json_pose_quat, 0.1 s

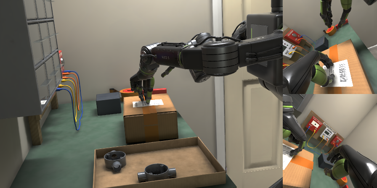R 462 -158 196, 53 -11 -84, 83 -17 54, 24, tips 15 27 124, 21 66 126, 4 66 125, -13 66 121, -28 69 109. L 528 -17 121, 3 -6 -100, -36 93 -7, 24, tips 12 -28 124, 24 -67 125, 6 -67 125, -10 -40 66, -21 -39 59. Base. Camera 559 1201 450, -1 -97 -24, -100 3 -8
{"right": {"position": [0.462, -0.158, 0.196], "rotation": [0.216, 0.744, 0.607, 0.178], "gripper": 0.024, "thumb": [0.015, 0.027, 0.124], "index": [0.021, 0.066, 0.126], "middle": [0.004, 0.066, 0.125], "ring": [-0.013, 0.066, 0.121], "little": [-0.028, 0.069, 0.109]}, "left": {"position": [0.528, -0.017, 0.121], "rotation": [0.010, -0.182, 0.983, -0.034], "gripper": 0.024, "thumb": [0.012, -0.028, 0.124], "index": [0.024, -0.067, 0.125], "middle": [0.006, -0.067, 0.125], "ring": [-0.010, -0.040, 0.066], "little": [-0.021, -0.039, 0.059]}, "base": [0.000, 0.000, 0.000]}

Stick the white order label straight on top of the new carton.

{"right": {"position": [0.479, -0.199, 0.205], "rotation": [0.178, 0.771, 0.595, 0.140]}, "left": {"position": [0.507, -0.018, 0.118], "rotation": [0.008, -0.179, 0.983, -0.034], "gripper": 0.026, "thumb": [0.015, -0.026, 0.125], "ring": [-0.010, -0.040, 0.065], "little": [-0.021, -0.039, 0.060]}}
